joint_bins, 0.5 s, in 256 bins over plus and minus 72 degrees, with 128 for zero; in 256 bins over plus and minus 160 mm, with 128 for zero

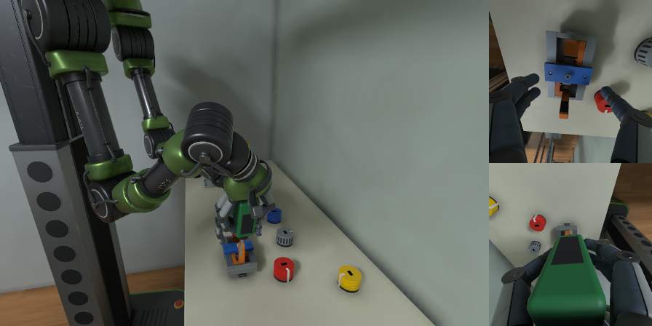R joints 40 5 124 43 -105 157, 419 -372 243, -3 32 -95, -99 -17 -3, 35, tips 0 -27 145, 12 26 146, -12 26 146. L joints -58 20 80 -35 -79 -113, 426 -219 101, 1 -7 -100, 99 12 0, 93, tips 0 56 146, 12 -54 146, -12 -54 147. Torso joints 699. Base. Camera 365 -823 538, 12 93 -34, 99 -12 0

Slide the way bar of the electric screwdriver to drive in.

105 141 110 118 136 127 42 128 128 128 128 128 128 128 128 128 139 125 153 138 141 153 189 128 128 128 128 128 128 128 128 128 128 128 128 128
